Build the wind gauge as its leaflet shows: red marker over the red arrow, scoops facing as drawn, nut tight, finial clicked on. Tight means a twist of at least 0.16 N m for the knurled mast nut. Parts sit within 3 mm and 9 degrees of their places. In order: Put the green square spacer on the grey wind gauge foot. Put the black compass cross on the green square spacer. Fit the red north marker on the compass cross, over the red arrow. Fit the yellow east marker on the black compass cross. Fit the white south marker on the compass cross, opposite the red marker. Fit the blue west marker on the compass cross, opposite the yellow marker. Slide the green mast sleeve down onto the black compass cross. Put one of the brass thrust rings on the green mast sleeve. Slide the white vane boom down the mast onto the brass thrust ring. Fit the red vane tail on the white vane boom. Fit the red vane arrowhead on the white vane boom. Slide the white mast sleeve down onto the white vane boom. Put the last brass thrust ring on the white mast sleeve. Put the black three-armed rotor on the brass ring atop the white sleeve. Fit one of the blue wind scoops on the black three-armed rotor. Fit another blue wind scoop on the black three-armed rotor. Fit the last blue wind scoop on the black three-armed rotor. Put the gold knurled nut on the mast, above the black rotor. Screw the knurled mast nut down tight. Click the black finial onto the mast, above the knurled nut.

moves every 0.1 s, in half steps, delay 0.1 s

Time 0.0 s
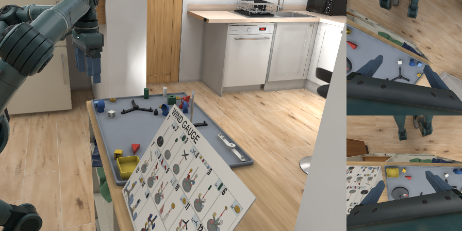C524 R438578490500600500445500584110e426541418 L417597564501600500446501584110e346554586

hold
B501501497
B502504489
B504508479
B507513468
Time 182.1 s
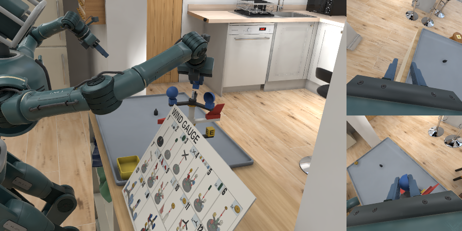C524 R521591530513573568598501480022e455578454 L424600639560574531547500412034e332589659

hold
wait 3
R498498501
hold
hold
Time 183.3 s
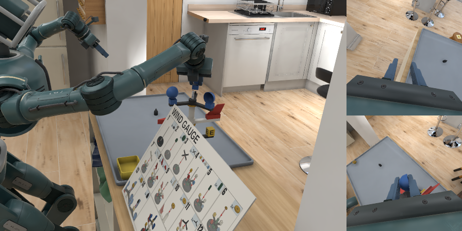C524 R521593530515573567598499480022e455578453 L424600639560574531547500412034e332589659

R500518500
R500518500
R500512500
hold
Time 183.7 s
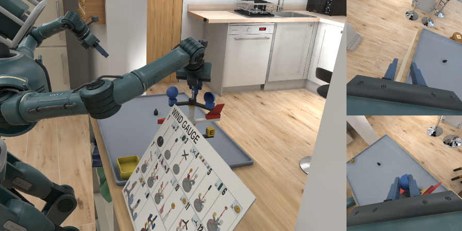C524 R521597530515573566598498480022e455580452 L424600639560574531547500412034e332589659

hold
R500500500500500500513
hold
hold
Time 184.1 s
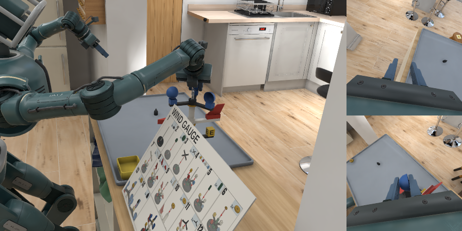C524 R521597530515573566598499480029e455580451 L424600639560574531547500412034e332589659

hold
R500496500 L497500502
R500478500e497482507 L478500514500492500500
R498458501500498500506 L454498529500484500500
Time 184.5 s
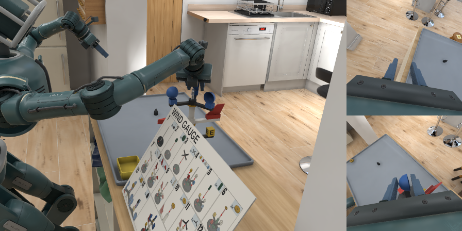C524 R521596530515573566598499480035e455580452 L423600640560574532547500412034e332589659

R495446504500496500500 L426498544500470500500
R488450511500496500500 L408498557500458500500
R469474532500494500500 L405500559500456500500
R448500555500492500500 L412500552500460500500
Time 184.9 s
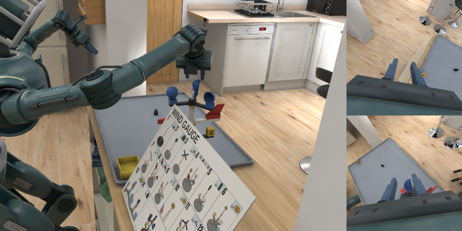C524 R519586532513573567598499483041e454575455 L407600650551573545567499426034e325598658

R435522570500490500500 L431500541500470503500
R430536573500490500500 L454498526500482503500
R431544575501490502500 L479500512
R428544577501488502500 L494500505
